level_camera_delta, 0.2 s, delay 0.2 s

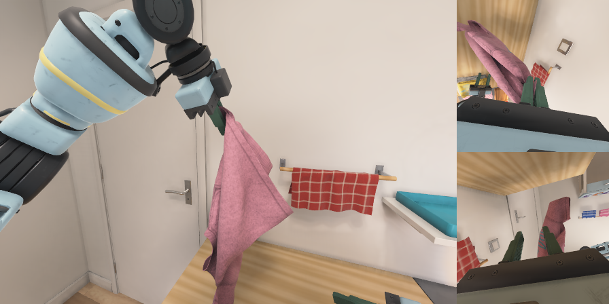R 218 365 262, -75 25 61, -61 9 -79, 40. L -8 10 359, 37 75 55, 19 -64 74, 3. Base. Head 20 10. Camera 604, 0 17 98, 100 0 0

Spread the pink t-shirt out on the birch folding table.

R516470481501502502500 L500500500500500500498 B500500500 E500501
